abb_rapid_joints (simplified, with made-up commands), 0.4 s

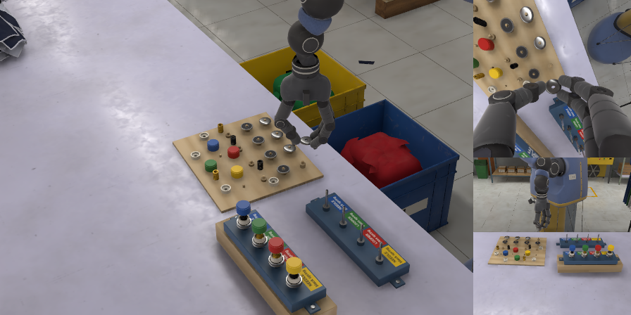R joints 8 124 -18 127 -62 22 15, 454 -612 1016, 0 1 -100, -34 94 1, 20, tips 0 -22 176, 15 21 178, -15 20 178. Torso joints 626. Base. Camera 1848 -163 2124, -71 -32 -62, -38 92 -4
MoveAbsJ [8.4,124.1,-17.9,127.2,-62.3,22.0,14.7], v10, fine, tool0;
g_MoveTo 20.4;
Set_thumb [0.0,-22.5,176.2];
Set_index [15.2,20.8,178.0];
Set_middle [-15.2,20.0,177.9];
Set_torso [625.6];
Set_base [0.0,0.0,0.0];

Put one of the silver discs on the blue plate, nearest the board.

MoveAbsJ [-5.4,125.2,-0.3,123.8,-63.3,25.1,1.8], v300, fine, tool0;
g_MoveTo 5.6;
Set_thumb [0.0,-12.4,172.7];
Set_index [15.2,12.7,175.3];
Set_middle [-15.2,13.3,175.3];
Set_torso [627.2];
Set_base [-0.1,-0.2,0.0];
